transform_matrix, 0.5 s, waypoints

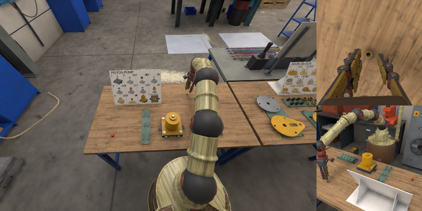R 689 -441 910, 0 1 -100, -100 -5 0, 34. Base. Camera 49 155 1737, 56 -24 -79, -40 -92 0
matrix: 0.049 -0.999 0.001 0.689 -0.999 -0.049 0.007 -0.441 -0.007 -0.001 -1.000 0.910; gripper: 0.034
base: 0.000 0.000 0.000

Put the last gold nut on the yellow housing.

matrix: 0.297 -0.955 -0.002 0.692 -0.955 -0.297 0.008 -0.434 -0.008 0.000 -1.000 0.882; gripper: 0.033
